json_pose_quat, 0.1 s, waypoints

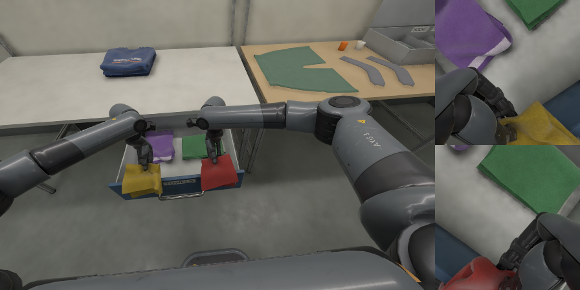R 492 -16 797, -74 -2 -67, 67 3 -74, 3, tips 8 28 123, 23 45 123, 6 49 125, -13 47 121. L 485 249 796, -75 -3 -66, -66 -4 75, 3, tips 13 -37 123, 24 -57 125, 6 -57 126, -13 -50 122. Base. Head -5 52. Camera 125 -6 1371, 61 -5 -79, -9 -100 0
{"right": {"position": [0.492, -0.016, 0.797], "rotation": [0.285, -0.634, -0.658, 0.290], "gripper": 0.003, "thumb": [0.008, 0.028, 0.123], "index": [0.023, 0.045, 0.123], "middle": [0.006, 0.049, 0.125], "ring": [-0.013, 0.047, 0.121]}, "left": {"position": [0.485, 0.249, 0.796], "rotation": [0.293, 0.663, -0.627, -0.286], "gripper": 0.003, "thumb": [0.013, -0.037, 0.123], "index": [0.024, -0.057, 0.125], "middle": [0.006, -0.057, 0.126], "ring": [-0.013, -0.050, 0.122]}, "base": [0.000, 0.000, 0.000], "head": [-0.086, 0.909]}

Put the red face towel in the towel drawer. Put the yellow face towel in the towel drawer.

{"right": {"position": [0.505, -0.015, 0.761], "rotation": [0.285, -0.634, -0.657, 0.291], "gripper": 0.001, "thumb": [0.022, 0.073, 0.102], "index": [0.022, 0.024, 0.111], "middle": [0.006, 0.035, 0.117], "ring": [-0.012, 0.041, 0.118]}, "left": {"position": [0.497, 0.250, 0.759], "rotation": [0.292, 0.663, -0.627, -0.286], "gripper": 0.000, "thumb": [0.022, -0.077, 0.101], "index": [0.023, -0.031, 0.113], "middle": [0.006, -0.042, 0.118], "ring": [-0.013, -0.050, 0.121]}, "base": [0.000, 0.000, 0.001], "head": [-0.086, 0.900]}
